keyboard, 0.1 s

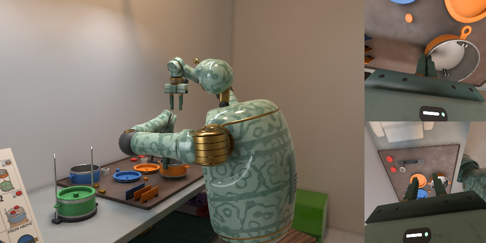R -29 155 1586, 1 100 0, 93 -1 -36, 36. L -67 393 1341, -1 100 0, 50 1 86, 3. Base. Camera 462, 0 14 99, 100 -1 0

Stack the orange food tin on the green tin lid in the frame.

L> a13 r12 s13 q4 x3
